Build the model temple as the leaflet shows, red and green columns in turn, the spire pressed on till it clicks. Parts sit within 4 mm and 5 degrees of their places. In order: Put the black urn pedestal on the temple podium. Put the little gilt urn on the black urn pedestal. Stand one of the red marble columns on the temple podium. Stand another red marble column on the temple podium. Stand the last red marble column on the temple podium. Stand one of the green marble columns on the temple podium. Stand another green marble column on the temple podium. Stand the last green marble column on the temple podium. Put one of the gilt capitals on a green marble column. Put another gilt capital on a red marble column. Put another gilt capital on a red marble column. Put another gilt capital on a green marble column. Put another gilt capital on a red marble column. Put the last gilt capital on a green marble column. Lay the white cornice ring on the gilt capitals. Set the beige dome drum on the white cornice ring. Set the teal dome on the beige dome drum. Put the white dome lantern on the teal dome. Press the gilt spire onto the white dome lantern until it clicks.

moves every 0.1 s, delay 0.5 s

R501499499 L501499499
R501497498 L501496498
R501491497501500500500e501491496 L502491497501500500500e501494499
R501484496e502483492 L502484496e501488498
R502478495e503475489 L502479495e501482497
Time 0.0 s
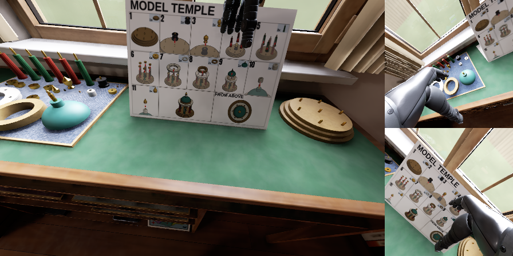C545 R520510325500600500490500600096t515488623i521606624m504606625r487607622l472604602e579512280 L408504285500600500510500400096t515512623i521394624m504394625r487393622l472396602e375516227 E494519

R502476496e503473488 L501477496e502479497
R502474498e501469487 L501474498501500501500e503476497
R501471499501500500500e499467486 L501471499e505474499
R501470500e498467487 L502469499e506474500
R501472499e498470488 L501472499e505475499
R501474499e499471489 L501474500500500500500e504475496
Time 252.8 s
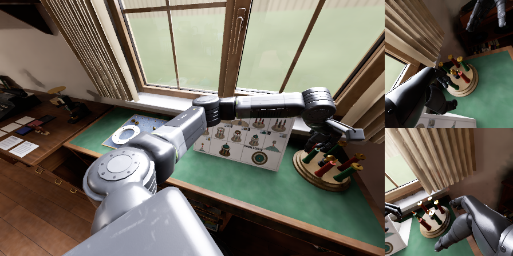C542 R650595278453560565583504556096t515488623i521606624m504606625r487607622l472604602e610574167 L608599324502600497401502483038t515480625i524427626m506427625r490460566l479461560e509567344 E554541

L452487518500498500500
L444494521500496500500
L442497521500495501500
L442499521500495501500e444497513
L442499521500495501500e442495510
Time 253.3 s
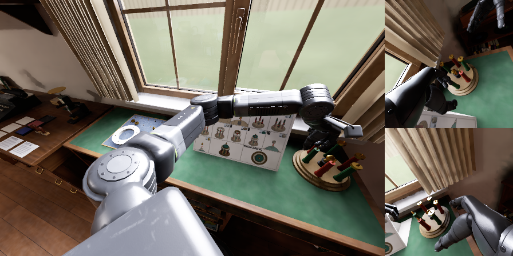C542 R650595278453560565583504556096t515488623i521606624m504606625r487607622l472604602e610574167 L604596325502600497401501483040t515481625i524426626m506426625r490460566l479461560e505566346 E554541

L442500521500495501500e440493506
L442500521500495501500
L442499521500495501500
L442499521500495501500
L443499520500495501500
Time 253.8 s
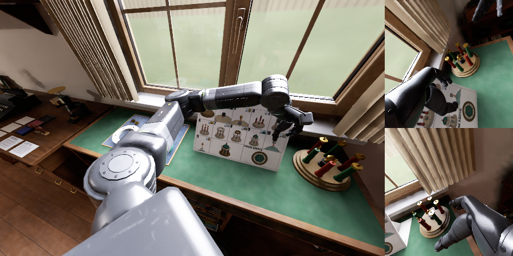C542 R650595278453560565583504556096t515488623i521606624m504606625r487607622l472604602e610574167 L578593335502600498403502477048t515485625i524422626m506422625r490460566l479461560e481565355 E554541

L443499520500494501500
L444499520500495501500
L443499521500495501500
L443499521500495501500
L443500520501494501500
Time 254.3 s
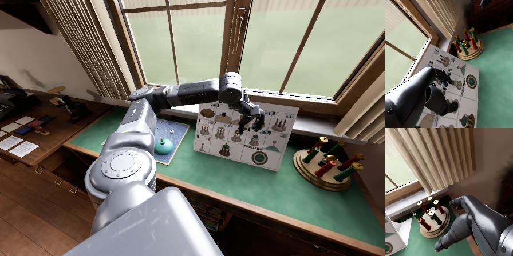C542 R650595278453560565583504556096t515488623i521606624m504606625r487607622l472604602e610574167 L549593346502600499405501468048t515485625i524422626m506422625r490460566l479461560e449561354 E554541

L443501521501494501500
L444503522500495501500e462481461
L446504523500494501500e468486463
L445506524500492500500e473488464
L445507523500488500500e478488466
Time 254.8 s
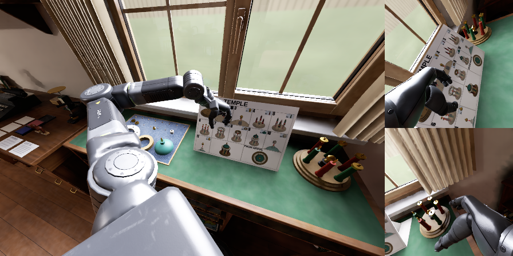C542 R650595279453560565583504556096t515488623i521606624m504606625r487607622l472604602e611574167 L521593357501600499409501459048t515485625i524422626m506422625r490460566l479461560e420551342 E554541

L445508524500484501500e482490469
L447510524500482501500
L447512525500481501500
L447513525500481500500
L448514525500481500500
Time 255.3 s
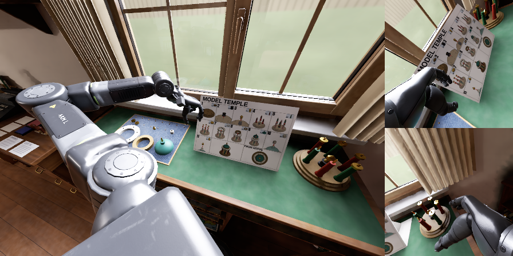C542 R650595279453560565583504556096t515488623i521606624m504606625r487607622l472604602e611574167 L493595369501600500414500449048t515485625i524422626m506422625r490460566l479461560e402542322 E554541

L448514526501481501500
L449514526501482501500e497500494
L449515526500481501500e498503498
L449515526500481500500
L449515526500481500500
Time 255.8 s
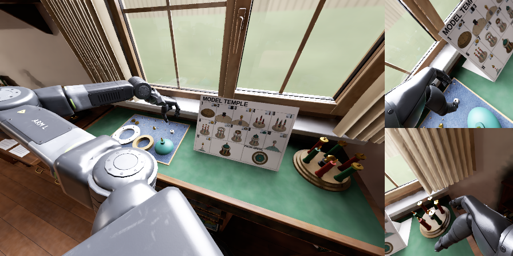C542 R650595279453560565583504556096t515488623i521606624m504606625r487607622l472604602e611574167 L465601381500600499433500426048t515485625i524422626m506422625r490460566l479461560e395537309 E554541

L450514526501481500500
L449515526501481501500
L449515526500482501500
L449514526500482501500
L450514526501481501500
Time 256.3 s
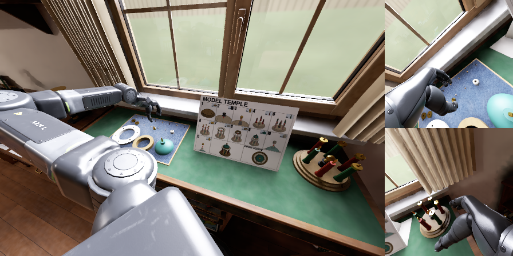C542 R650595279453560565583504556096t515488623i521606624m504606625r487607622l472604602e611574167 L438609395500600499461500408048t515485625i524422626m506422625r490460566l479461560e394538307 E554541

L450515526501481501500
L452516527500482501500
L458519527500488500500
L467521526
L481520523501499501500
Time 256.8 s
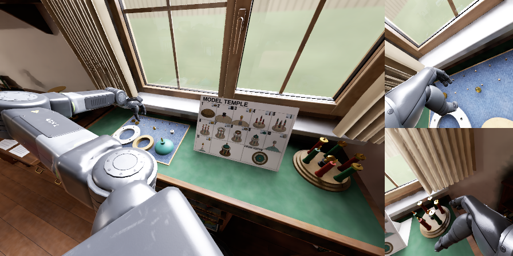C542 R650595279453560565583504556096t515488623i521606624m504606625r487607622l472604602e611574167 L412617408501600499493499400048t515485625i524422626m506422625r490460566l479461560e396541313 E554541

L493516519
L500508511
hold
hold
L501499499
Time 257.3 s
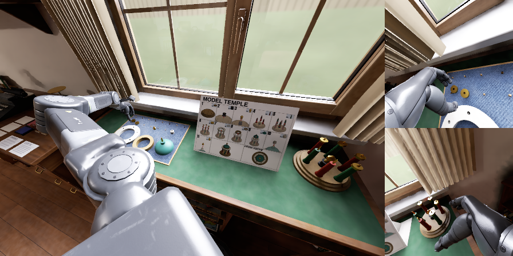C542 R650595279453560565583504556096t515488623i521606624m504606625r487607622l472604602e611574167 L389627421501600499517499401048t515485625i524422626m506422625r490460566l479461560e403552325 E554541

hold
hold
hold
hold
hold
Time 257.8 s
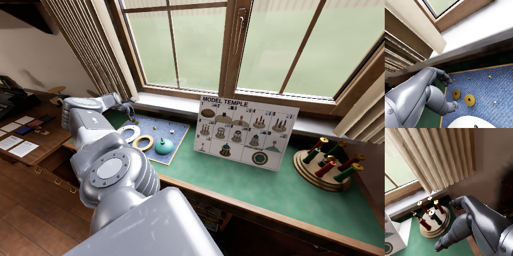C542 R651595278453560565583504556096t515488623i521606624m504606625r487607622l472604602e611574167 L387632427500600500517500401048t515485625i524422626m506422625r490460566l479461560e409557332 E554541

L503498498
L503497498
hold
hold
L502499499
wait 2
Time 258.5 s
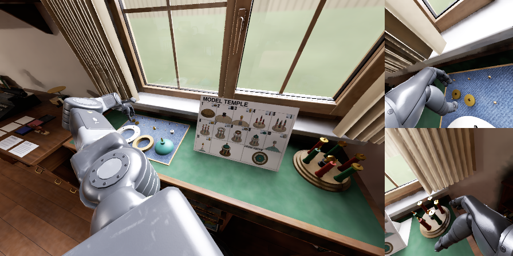C542 R650595278453560565583504556096t515488623i521606624m504606625r487607622l472604602e611574167 L387632427500600500517500401048t515485625i524422626m506422625r490460566l479461560e409557332 E554541

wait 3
L499508499t500493500i500506500m500505500
L499516500
L501517501500501500500i500506500m500505500e514504513
L501512501t500495500i500507500m500505500e517497516
L499507499500500501500t500496500i500507500m500505500e513496512
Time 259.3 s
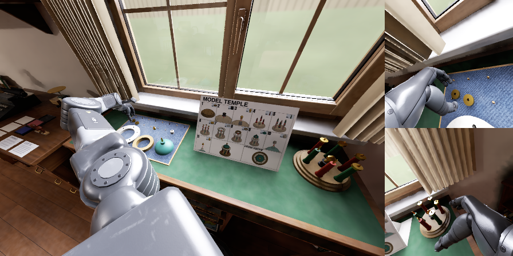C542 R650595278453560565583504556096t515488623i521606624m504606625r487607622l472604602e611574167 L388632426500600500517500401048t515485625i524422626m506422625r490460566l479461560e409557332 E554541

L500502499t500496500i500507500m500505500
Lt500495500i500507500m500505500
Lt500495500i500507499m500505500
Lt500499500i500503499m500505500
Lm500505500
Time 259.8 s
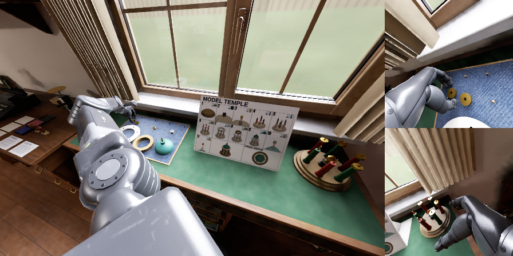C542 R650595278453560565583504556096t515488623i521606624m504606625r487607622l472604602e611574167 L387638427500600500516500401034t515478625i524429626m506428625r490460566l479461560e414558336 E554541

Lm500502500
Lt501492498i499505499m500501499
Lt502486497i499507498m500503498r500500497l501499498
Lt502482495i498509497m500506497
L501497499r500500497l501500497
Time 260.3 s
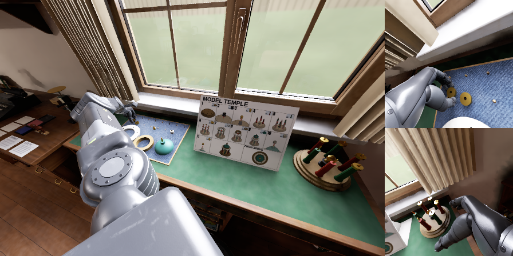C542 R650595278453560565583504556096t515488623i521606624m504606625r487607622l472604602e611574167 L387639427500600500517500401023t514474625i525436626m506436625r490460566l479461560e415557338 E554541

L501494499t502484496r500500497l500500497
L500489499t502485496r500500497
L500485499r500500497l500500498
L500484499m499506498r500500497l501499498
L501486499
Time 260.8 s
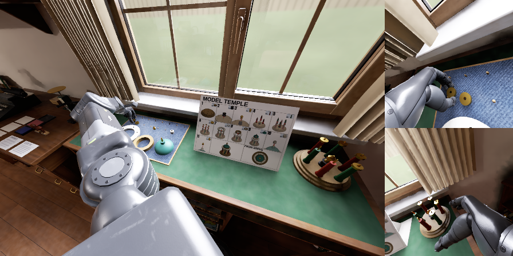C542 R650595278453560565583504556096t515488623i521606624m504606625r487607622l472604602e611574167 L387639427500600500517500401021t514473624i524437626m507437625r490460564l479461558e415557338 E554541

L502485497r500499497l500499498
L505483496
L511481493
L517481490i499509498r499499499l500499499
L518484489
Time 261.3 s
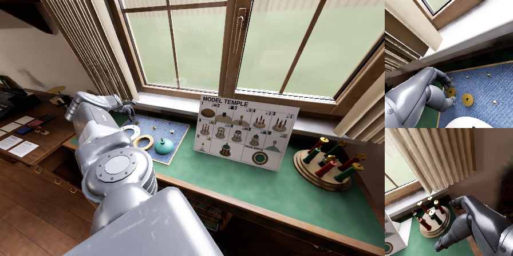C542 R650595278453560565583504556096t515488623i521606624m504606625r487607622l472604602e611574167 L387635427500600500516500401021t514472624i524437625m507437625r490460560l479460554e413555335 E554541

L515489491
L510494495r500499499l500499499
hold
hold
hold
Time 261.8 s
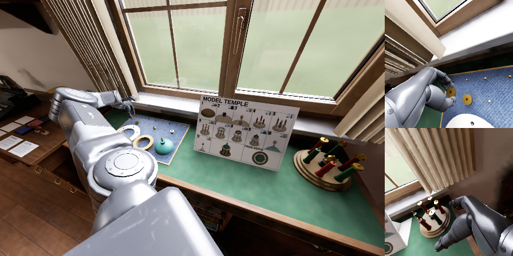C542 R650595278453560565583504556096t515488623i521606624m504606625r487607622l472604602e611574167 L390627425500600500517500401021t514472624i524437625m506437625r490459557l479459552e408548330 E554541

L501498499
L505496497500501500500
L513493492500505500500
L525489486500510500500
L535485479500515500500
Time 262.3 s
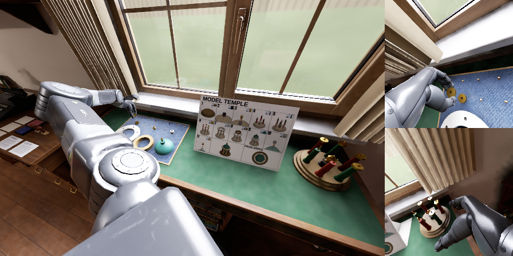C542 R650595278453560565583504556096t515488623i521606624m504606625r487607622l472604602e611574167 L394624422500600500517500401021t514472624i525437626m506437625r490458556l478458551e406543328 E554541

L543483475500518500500
L546483473500520499500
L548484473500521499500
L547485474500521499500
L547485474499521500500
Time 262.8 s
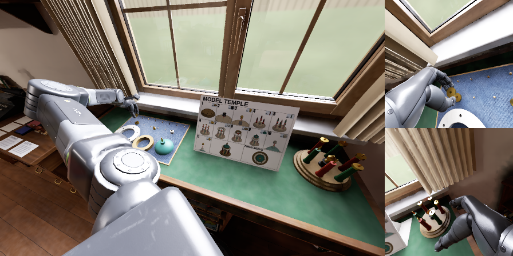C542 R650595278453560565583504556096t515488623i521606624m504606625r487607622l472604602e611574167 L401622419500600500507500400021t514472624i525437626m506437625r490458556l478458551e404540325 E554541

L548484473499522499500
L548484473499522499500
L548484473500521499500
L547484474500521499500
L547483474500521499500
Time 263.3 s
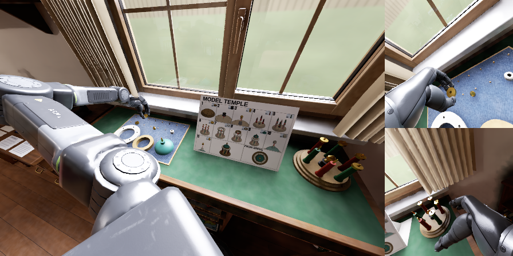C542 R650595279453560565583504556096t515488623i521606624m504606625r487607622l472604602e611574167 L424614406500600500473500404021t514472624i525437626m506437625r490458556l478458551e399533315 E554541

L547484474499521499500
L548484473499521500500
L547485473500521500500
L547485474500521499500
L548486475499521499500
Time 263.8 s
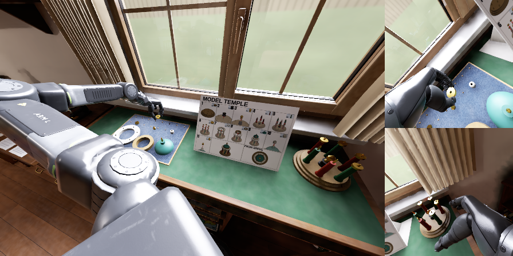C542 R650595279453560565583504556096t515488623i521606624m504606625r487607622l472604602e611574167 L447607393500600500439500420021t514472624i525437626m506437625r490458556l478458551e396533310 E554541

L549488476499521499500
L549489475500519499500
L550490476500517499500
L552491475500513500500
L554493476500507500500
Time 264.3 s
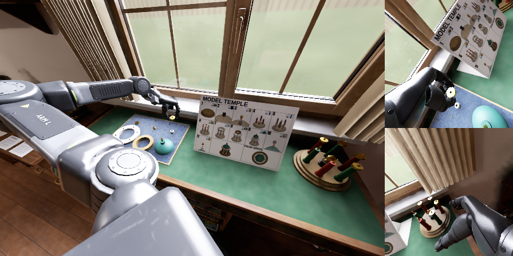C542 R650595279453560565583504556096t515488623i521606624m504606625r487607622l472604602e611574167 L471599379501600500415500448021t514472624i525437626m506437625r490458556l478458551e397535313 E554541

L556494475
L556495476499501499500
L556496477
L556498478500501499500
L556498478
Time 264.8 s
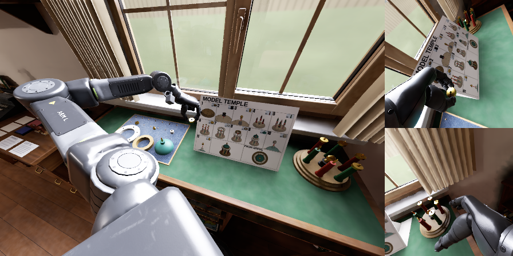C542 R650595279453560565583504556096t515488623i521606624m504606625r487607622l472604602e611574167 L496595367500600499403500475021t514472624i525437626m506437625r490458556l478458551e404540324 E554541

L556498478500501500500i498510497r500499500e557530531
L557499478500501500500
L557499479
L556500478500501499500
L556500478500502499500
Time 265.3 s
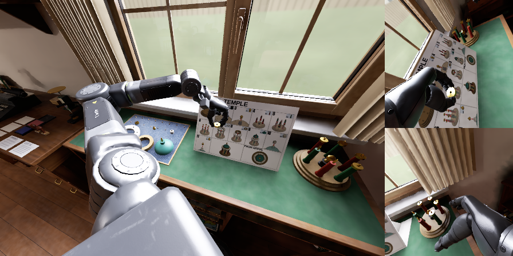C542 R650595279453560565583504556096t515488623i521606624m504606625r487607622l472604602e611574167 L525593355501600499403501477021t514472624i525437626m506437625r490458556l478458551e421551342 E554541

L556499478
L556499478
L556500478501501499500
L555500478
L554500478500501499500
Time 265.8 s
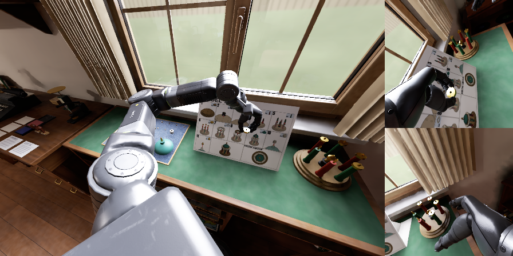C542 R650595278453560565583504556096t515488623i521606624m504606625r487607622l472604602e610574167 L553593345501600498402501478020t514472624i524437626m506437625r490457556l478458551e451564354 E554541

L555500479500501499500
L556501479e555495479
L556501479500501499500
L554502479500501499500
L552505480
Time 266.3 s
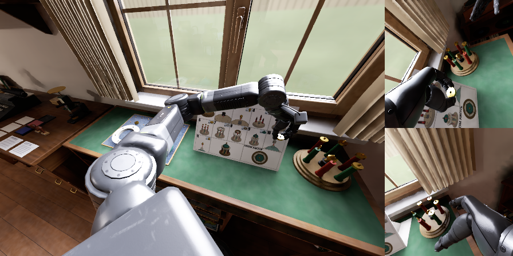C542 R650595278453560565583504556096t515488623i521606624m504606625r487607622l472604602e610573167 L582593334501600498402501480020t514472624i524437626m506437625r490457556l478458551e483569353 E554541

L548505482501501499500
L539507485
L529510489
L519514494
L510514498
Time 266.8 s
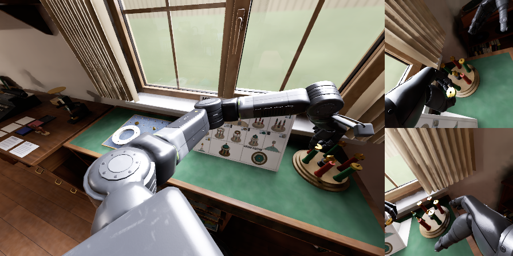C542 R650596279453560565583504556096t515488623i521606624m504606625r487607622l472604602e610574167 L611596323501600497402500482020t514472624i524437626m506437625r490457556l478458551e510568343 E554541

L503509500
hold
hold
hold
hold
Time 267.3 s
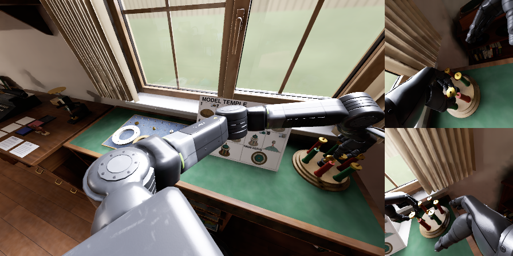C542 R650596279453560565583504556096t515488623i521606624m504606625r487607622l472604602e610574167 L627601317501600498401501483020t514472624i524437626m506437625r490457556l478458551e526567329 E554541

hold
L497499501
L496499502
hold
hold
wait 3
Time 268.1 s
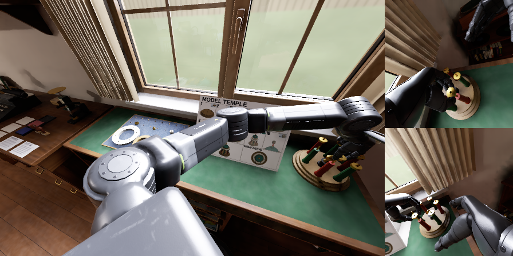C542 R650596279453560565583504556096t515488623i521606624m504606625r487607622l472604602e610574167 L628603317502600498401501483020t514472624i524437626m506437625r490457556l478458551e527569328 E554541

hold
L498500500
L498502500499500499500
L499506500
L499508500
L499509500
L498510500
L498511500
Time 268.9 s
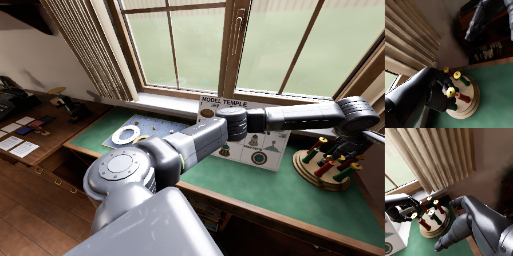C542 R650596279453560565583504556096t515488623i521606624m504606625r487607622l472604602e610574167 L627603317502600498401501483020t514472624i524437626m506437625r490457556l478458551e526569329 E554541

L498510500
hold
L499501500
hold
hold
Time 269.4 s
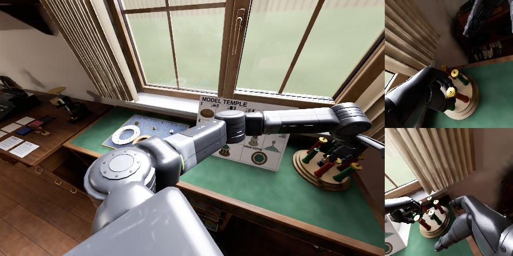C542 R650596279453560565583504556096t515488623i521606624m504606625r487607622l472604602e610574167 L628608317502600497401502483020t514472624i524437626m506437625r490457556l478458551e525572329 E554541

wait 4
L498499500t501493499i499505499m500503499
L498498500t501500500i500501500m500501500
Lt500501500i500499500m500499500
Lt500501500i500498500m500498500
Lt500501500i500497500m500497500
L499497500t500502500i500497500m500497500
